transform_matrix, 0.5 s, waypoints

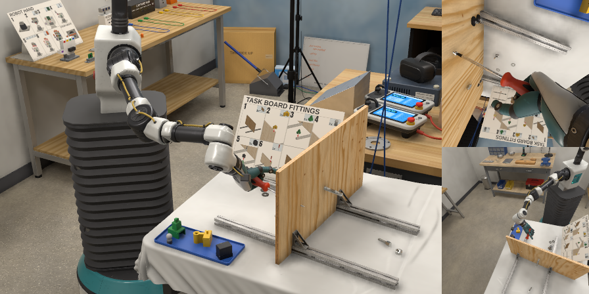R 473 -635 927, 85 52 -8, -15 10 -98, 0, tips 53 18 120, 18 27 89, 5 34 69, -10 34 62, -24 37 52. Base. Camera 180 -2319 1853, 8 90 -44, 99 -11 -3
matrix: 0.498 -0.153 0.853 0.473 -0.851 0.100 0.515 -0.635 -0.165 -0.983 -0.081 0.927; gripper: 0.000; thumb: 0.053 0.018 0.120; index: 0.018 0.027 0.089; middle: 0.005 0.034 0.069; ring: -0.010 0.034 0.062; little: -0.024 0.037 0.052
base: 0.000 0.000 0.000

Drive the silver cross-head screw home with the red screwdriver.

matrix: 0.605 -0.565 0.560 0.459 -0.796 -0.441 0.414 -0.641 0.013 -0.697 -0.717 0.889; thumb: 0.052 0.018 0.120; index: 0.018 0.026 0.089; middle: 0.006 0.036 0.065; ring: -0.010 0.038 0.059; little: -0.023 0.038 0.053
